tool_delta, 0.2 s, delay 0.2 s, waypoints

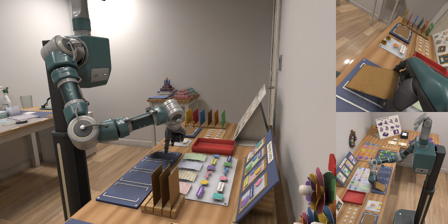R -8 372 991, -20 98 8, 33 -1 94, 46, tips 15 8 124, 15 92 126, 6 44 65, -10 42 58, -22 41 53. Base. Camera 420, -1 21 98, 100 4 0

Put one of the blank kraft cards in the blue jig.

R495501515500500500486t500505500i500496500m500500500r501500501l501499501 B499500500
